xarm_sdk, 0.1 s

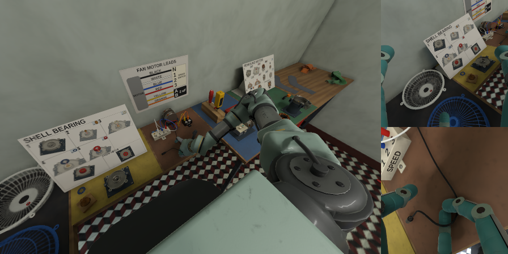R 473 -224 25, 61 13 -78, -76 -17 -63, 30, tips 0 -50 147, 5 2 143, -11 7 146. L 283 510 375, 80 -54 -25, -50 -84 21, 142, tips 0 82 147, 71 -41 147, -71 -41 147. Base. Head -33 48. Camera 90 -42 676, 57 -37 -74, -54 -84 0
right.set_servo_cartesian([473.4, -223.8, 24.9, -141.3, 0.1, -77.7])
right.set_gripper_position(178)
right.move_thumb(0.0, -50.2, 146.7)
right.move_index(5.3, 2.1, 143.4)
right.move_middle(-10.6, 7.0, 145.6)
left.set_servo_cartesian([282.9, 510.2, 375.2, 140.8, -71.0, 6.7])
left.set_gripper_position(850)
left.move_thumb(0.0, 82.0, 146.6)
left.move_index(71.1, -41.1, 146.5)
left.move_middle(-71.1, -41.1, 146.5)
base.move(0.0, 0.0, 0.0)
head.move(-32.8, 47.5)

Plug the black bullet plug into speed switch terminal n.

right.set_servo_cartesian([473.7, -224.0, 22.9, -141.3, 0.1, -77.7])
right.set_gripper_position(230)
right.move_thumb(0.0, -38.2, 146.7)
right.move_index(18.6, 10.8, 147.0)
right.move_middle(-18.6, 10.2, 146.3)
left.set_servo_cartesian([282.8, 510.1, 375.2, 140.9, -71.0, 6.6])
base.move(0.0, 0.1, 0.0)
head.move(-32.7, 47.5)
